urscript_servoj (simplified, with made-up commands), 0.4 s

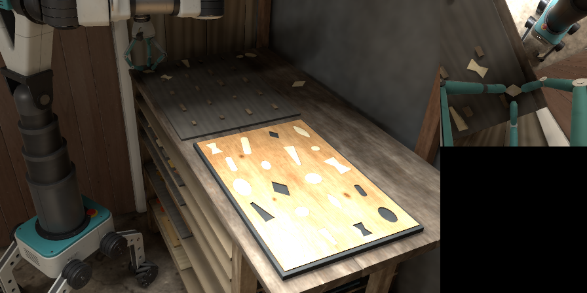R joints 88 35 -101 127 79 -84 -3, 450 -57 3, 0 -3 -100, -10 99 -3, 34, tips 0 -24 167, 21 11 167, -20 12 168. Torso joints 338. Base. Camera -651 -1197 716, 67 49 -56, 59 -81 0
servoj([1.5353, 0.6185, -1.7594, 2.2148, 1.3707, -1.4584, -0.0485])
rq_move(205)
set_thumb([0.000, -0.024, 0.167])
set_index([0.021, 0.011, 0.167])
set_middle([-0.020, 0.012, 0.168])
set_torso([0.338])
set_base([0.000, 0.000, 0.0000])

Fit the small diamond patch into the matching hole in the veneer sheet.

servoj([1.5255, 0.6098, -1.7908, 2.2035, 1.3450, -1.4395, -0.0531])
set_middle([-0.020, 0.012, 0.167])
set_base([0.000, 0.000, -0.0001])
